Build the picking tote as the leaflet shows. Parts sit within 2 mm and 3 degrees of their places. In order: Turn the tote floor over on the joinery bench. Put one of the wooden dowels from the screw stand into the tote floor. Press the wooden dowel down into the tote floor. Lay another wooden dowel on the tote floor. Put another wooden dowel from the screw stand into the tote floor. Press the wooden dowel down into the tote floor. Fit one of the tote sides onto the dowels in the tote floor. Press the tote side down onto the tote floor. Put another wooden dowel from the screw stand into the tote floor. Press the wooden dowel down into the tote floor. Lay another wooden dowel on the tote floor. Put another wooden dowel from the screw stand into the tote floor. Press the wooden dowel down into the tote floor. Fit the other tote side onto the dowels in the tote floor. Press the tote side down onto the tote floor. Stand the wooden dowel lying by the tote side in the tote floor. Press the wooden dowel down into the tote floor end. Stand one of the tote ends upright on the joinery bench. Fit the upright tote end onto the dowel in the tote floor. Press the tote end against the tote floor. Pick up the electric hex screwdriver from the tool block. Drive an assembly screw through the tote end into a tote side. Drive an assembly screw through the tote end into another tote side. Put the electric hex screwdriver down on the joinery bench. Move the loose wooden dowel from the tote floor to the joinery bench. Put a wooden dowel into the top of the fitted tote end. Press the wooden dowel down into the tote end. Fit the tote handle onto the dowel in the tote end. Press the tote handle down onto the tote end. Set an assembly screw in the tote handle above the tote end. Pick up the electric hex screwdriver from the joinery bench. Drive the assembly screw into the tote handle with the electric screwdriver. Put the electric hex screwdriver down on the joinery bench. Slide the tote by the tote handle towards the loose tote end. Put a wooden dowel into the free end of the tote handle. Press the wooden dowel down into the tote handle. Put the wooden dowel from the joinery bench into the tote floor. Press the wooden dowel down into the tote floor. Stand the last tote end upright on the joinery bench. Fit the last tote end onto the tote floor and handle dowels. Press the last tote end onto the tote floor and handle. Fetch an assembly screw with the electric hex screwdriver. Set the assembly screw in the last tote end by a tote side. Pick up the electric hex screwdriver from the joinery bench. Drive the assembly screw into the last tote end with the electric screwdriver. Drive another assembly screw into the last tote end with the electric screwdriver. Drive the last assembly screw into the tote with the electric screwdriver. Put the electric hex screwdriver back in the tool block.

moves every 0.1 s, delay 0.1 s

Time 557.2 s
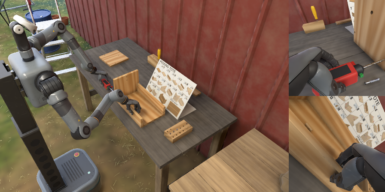C541 R479801548515597479580501560011t517532623i525560625m506560624r486560621e410754464 L417801634525589463419498441035t517479623i526428625m506428625r485428621e346680638

Lm500520493r498506499
Lr498506499
L504499494r498506499
L504499493r498506498
Lr498507498
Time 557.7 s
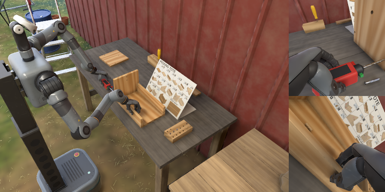C541 R479801548515597479580501560011t517532623i525560625m506560624r486560621e410754464 L417801634525589463419498441035t517479623i526428625m506428626r485427621e346680638

Lr498507498
Lr498506499
Lr498506499
L505498493r498506498
Lr498507498
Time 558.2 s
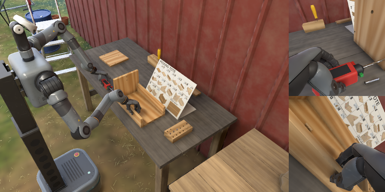C541 R479801548515597479580501560011t517532623i525560625m506560624r486560621e410754464 L417802634524589462419497441035t518479623i526427625m506427626r485427621e346679638

Lm500521492r498507498
Lr498506498
Lr498506498
Lr498506499
Lt507449475r498506499
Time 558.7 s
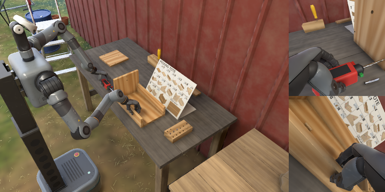C541 R479801548515597479580501560011t517532623i525560625m506560624r486560621e410754464 L417801634524589462419497441035t518479623i526427625m506428626r485427621e346679638

Lr498506499
Lr498506498
Lr498506498
Rt509548470i497469483m500482490r500492497 Lr498506498
Lr497506499
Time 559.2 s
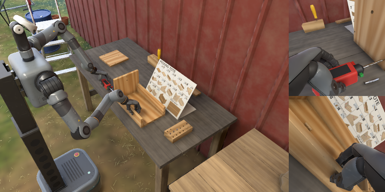C541 R479801548515597479580501560011t517532623i525560625m506560624r486560621e410754464 L417801634524589462419497441035t517479623i526427625m506427626r485427621e346679638

Lr497506499
Lr497506499
Lr498506499
Lr498506498
Lr498506498
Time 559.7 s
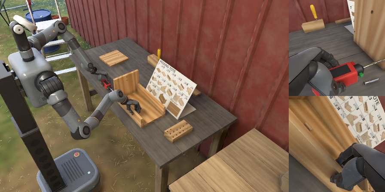C541 R479801547515597479580501560011t516532623i525560625m506560624r486560621e410754464 L417801634524589462419497441035t518479623i526427625m506427626r485427621e346679638

Lr498506498
Lr497506499
Lr497506499
Lr497506499
Lr498506499
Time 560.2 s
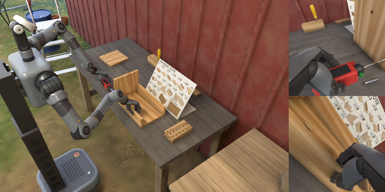C541 R479801547515597479580501560011t516532623i525560625m506560624r486560621e410754464 L417801634524589462419497442035t518479623i526427625m506427626r485427621e346679637

Lr498506499
Lt507450475r498506498
Lr498507498
Lr498506498
Li497534486r498506499
